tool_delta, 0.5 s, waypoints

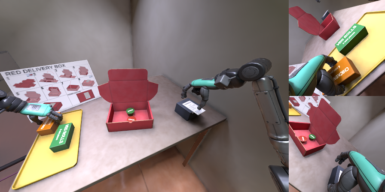R 224 264 352, -5 100 8, -50 -9 86, 70, tips 15 4 124, 24 89 125, 6 89 125, -10 41 66, -21 39 60. L -502 437 354, -4 99 13, -95 0 -30, 53, tips 14 -12 124, 24 -80 125, 7 -80 125, -10 -41 58, -22 -41 53. Base. Head -10 26. Camera 1285, 2 57 82, 100 -3 0

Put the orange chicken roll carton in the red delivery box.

R499500499500500500499t500500500i500500500r500500500l500500500 L493500450500500498486t502485498i499508499m500507498r500499498l500499498 B500500500 E501501
